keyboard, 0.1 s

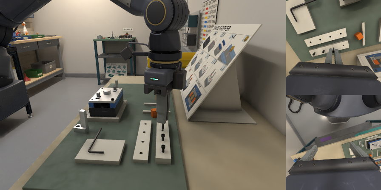R -372 -54 212, 0 100 0, 31 0 95, 110. L 45 202 386, 0 100 0, 44 0 90, 7. Base. Camera 266, 0 36 93, 100 1 0

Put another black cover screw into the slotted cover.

L> a4 r12 w4 q4 x7
